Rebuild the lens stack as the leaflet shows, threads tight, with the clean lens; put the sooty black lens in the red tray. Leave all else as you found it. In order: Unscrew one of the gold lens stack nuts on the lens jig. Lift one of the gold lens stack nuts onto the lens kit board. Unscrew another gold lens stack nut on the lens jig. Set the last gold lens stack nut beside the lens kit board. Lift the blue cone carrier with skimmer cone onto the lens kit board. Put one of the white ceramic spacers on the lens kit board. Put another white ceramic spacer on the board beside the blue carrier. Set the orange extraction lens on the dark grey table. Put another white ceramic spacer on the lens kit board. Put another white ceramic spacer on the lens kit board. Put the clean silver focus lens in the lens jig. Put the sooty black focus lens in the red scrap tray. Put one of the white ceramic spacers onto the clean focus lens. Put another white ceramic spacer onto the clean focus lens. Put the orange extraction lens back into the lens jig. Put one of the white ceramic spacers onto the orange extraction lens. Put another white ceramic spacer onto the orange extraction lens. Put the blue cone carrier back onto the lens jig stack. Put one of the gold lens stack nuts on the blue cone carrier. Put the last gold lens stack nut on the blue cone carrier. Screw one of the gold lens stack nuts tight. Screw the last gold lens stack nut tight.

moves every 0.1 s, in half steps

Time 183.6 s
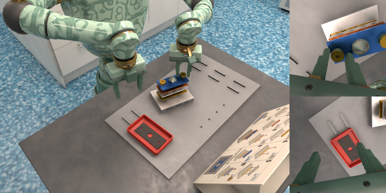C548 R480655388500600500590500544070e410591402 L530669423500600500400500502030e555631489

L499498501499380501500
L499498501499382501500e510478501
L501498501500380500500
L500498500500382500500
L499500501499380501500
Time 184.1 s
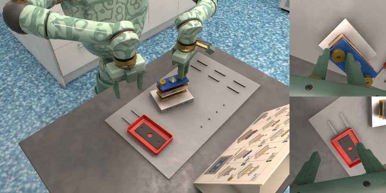C548 R480655388500600500590500544070e410591402 L530669423500600501455500411030e558623489

L499498501497380500500
L500498500499382499500
L500498500500380500500
L499498501499380501500
L499498501499382501500
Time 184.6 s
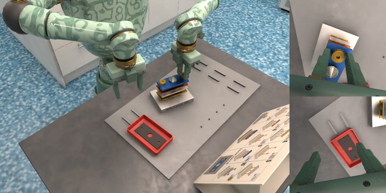C548 R480655388500600500590500544070e410591402 L530669423500600500561500421030e560615489

L500498503500382500500
L501498501500380500500
L500498500499380501500
L499498501499382501500e501478501
L499498501500382500500
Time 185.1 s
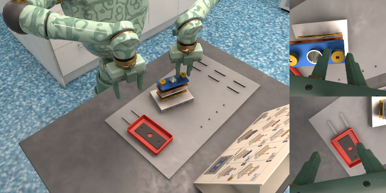C548 R480655388500600500590500544070e410591402 L530669423500600500598500521030e560607489

L499498501500382500500
L500500500499380499500
L499498501497380500500
L499498501499382501500
L500498500499382501500
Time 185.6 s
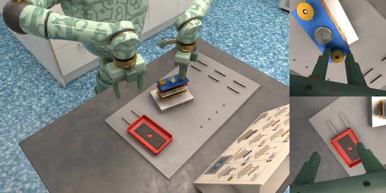C548 R480655388500600500590500544070e410591402 L530669423500600500524500597030e559599488

L500498500500388500500
L499498501500432500500
L499498501500474500500
hold
hold
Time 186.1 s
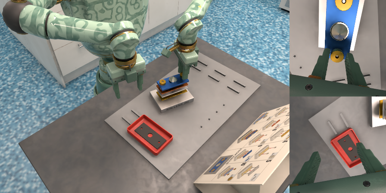C548 R480655388500600500590500544070e410591402 L530669423500600501470499595030e558595487

L500500500500552500489
L499500501500602500500
L500500503500618500500
L500500503500620500500
L500500503500620500500
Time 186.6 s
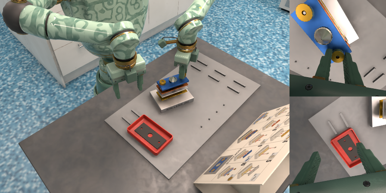C548 R480655388500600500590500544070e410591402 L530669423500600500549500587023e560602488

L500500503501620499500
L500500503503620500500
L500500503503620500500
L499500501501620499500
L499500501500620500500
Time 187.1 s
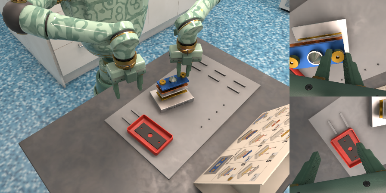C548 R480655388500600500590500544070e410591402 L530669423500600500600500504023e560610489

L499500501500618500500
L499500501501618499500
L499500501501618499500
L499500501501620501500
L497500503501620501500
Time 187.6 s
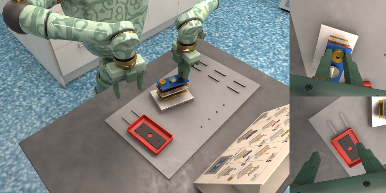C548 R480655388500600500590500544070e410591402 L530669423500600500538500407023e560617489

L497500503501620499500
L497500503501620499500
L497500503501620501500e490534499
L497500503501620501500
L499500504503620500500
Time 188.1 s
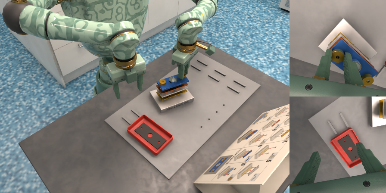C548 R480655387500600500590500544070e410591402 L530669423500600500433500426023e557625489

L499500504501620499500
L499500504501620499500
L499500504503620500500e483532497
L499500504503604500510
L499500504500520500507
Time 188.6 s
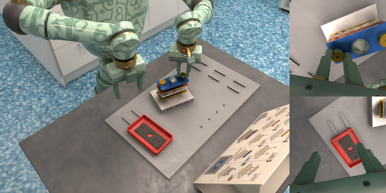C548 R480655387500600500590500544070e410591402 L530669423500600500403500525033e554633488

L499500504500430500500
L500498500500388500500
L500498500499380501500
L499498501499380501500e511476503
L500498503500382500500
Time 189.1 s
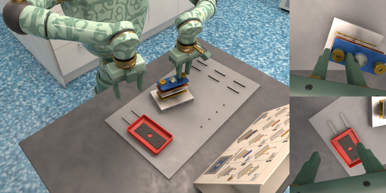C548 R480655388500600500590500544070e410591402 L530669423500600500421500439030e557626489

L500498500499380499500
L500500500499380499500
L499498501499382501500
L499498501499380501500
L500498500500382500500
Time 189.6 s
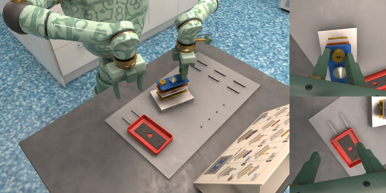C548 R480655388500600500590500544070e410591402 L530669423500600500521500402030e560618489

L500498500500382500500
L499498501499380501500e503478497
L500498503499382501500
L500498503500382500500
L499498501500380500500
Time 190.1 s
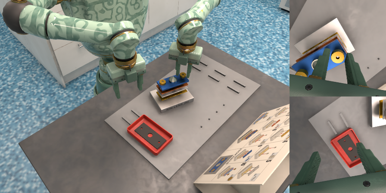C548 R481655388500600500590500544070e410591402 L530669423500600500597500476030e560611489

L497498500499380499500
L500498500497382500500
L500498500499384501500
L500498503499382501500
L499498501500382500500
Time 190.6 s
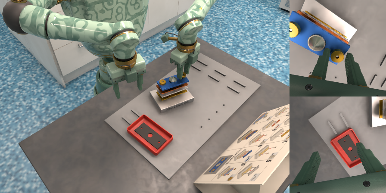C548 R480655388500600500590500544070e410591402 L530669423500600500563500578030e560603488

L499498501500382500500
L500498500499380501500
L500498500497388500500
L499498501500432500500
L499500501500476500500
